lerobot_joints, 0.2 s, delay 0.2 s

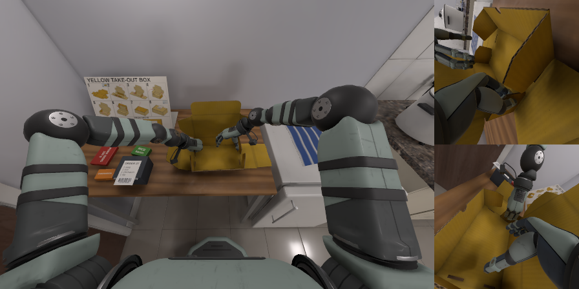R joints 120 4 9 81 -33 -30 -56, 539 -48 99, -8 3 -100, 22 98 1, 80, tips 13 -7 104, 17 86 105, 3 86 105, -11 88 102. L joints 111 26 38 95 12 -2 -108, 562 111 36, 37 18 -91, -16 98 13, 0, tips 14 -31 104, 17 -42 105, 4 -43 105, -10 -43 102. Torso joints 756. Base. Head 0 52. Camera 130 1 632, 62 0 -79, 0 -100 0
{"right_j1.pos": 120.2, "right_j2.pos": 4.0, "right_j3.pos": 9.1, "right_j4.pos": 80.7, "right_j5.pos": -32.9, "right_j6.pos": -30.3, "right_j7.pos": -55.8, "right_grip.pos": 99, "right_thumb_x.pos": 13.1, "right_thumb_y.pos": -6.8, "right_thumb_z.pos": 104.4, "right_index_x.pos": 17.5, "right_index_y.pos": 85.9, "right_index_z.pos": 105.1, "right_middle_x.pos": 2.5, "right_middle_y.pos": 86.0, "right_middle_z.pos": 105.5, "right_ring_x.pos": -10.7, "right_ring_y.pos": 87.9, "right_ring_z.pos": 102.2, "left_j1.pos": 111.0, "left_j2.pos": 25.9, "left_j3.pos": 37.9, "left_j4.pos": 95.4, "left_j5.pos": 11.8, "left_j6.pos": -1.7, "left_j7.pos": -107.8, "left_grip.pos": 0, "left_thumb_x.pos": 13.5, "left_thumb_y.pos": -31.5, "left_thumb_z.pos": 103.9, "left_index_x.pos": 17.2, "left_index_y.pos": -42.0, "left_index_z.pos": 105.4, "left_middle_x.pos": 4.0, "left_middle_y.pos": -42.8, "left_middle_z.pos": 104.8, "left_ring_x.pos": -10.3, "left_ring_y.pos": -42.5, "left_ring_z.pos": 101.6, "t1.pos": 755.6, "forward.pos": 0.0, "left.pos": 0.0, "turn_left.pos": 0.0, "pan.pos": 0.0, "tilt.pos": 51.6}

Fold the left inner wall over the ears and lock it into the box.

{"right_j1.pos": 124.6, "right_j2.pos": 14.2, "right_j3.pos": 11.2, "right_j4.pos": 85.3, "right_j5.pos": -30.1, "right_j6.pos": -33.7, "right_j7.pos": -38.9, "right_grip.pos": 87, "right_thumb_x.pos": 12.8, "right_thumb_y.pos": 0.2, "right_thumb_z.pos": 104.5, "right_index_x.pos": 17.4, "right_index_y.pos": 79.5, "right_index_z.pos": 105.4, "right_middle_x.pos": 2.9, "right_middle_y.pos": 81.3, "right_middle_z.pos": 105.2, "right_ring_x.pos": -10.7, "right_ring_y.pos": 82.7, "right_ring_z.pos": 102.2, "left_j1.pos": 110.6, "left_j2.pos": 25.8, "left_j3.pos": 37.8, "left_j4.pos": 95.2, "left_j5.pos": 11.7, "left_j6.pos": -1.7, "left_j7.pos": -107.8, "left_grip.pos": 0, "left_thumb_x.pos": 17.5, "left_thumb_y.pos": -49.8, "left_thumb_z.pos": 96.1, "left_index_x.pos": 16.5, "left_index_y.pos": -30.5, "left_index_z.pos": 100.5, "left_middle_x.pos": 4.1, "left_middle_y.pos": -40.0, "left_middle_z.pos": 103.6, "left_ring_x.pos": -10.0, "left_ring_y.pos": -40.8, "left_ring_z.pos": 100.9, "t1.pos": 755.7, "forward.pos": -0.1, "left.pos": 0.0, "turn_left.pos": 0.0, "pan.pos": -0.1, "tilt.pos": 51.4}
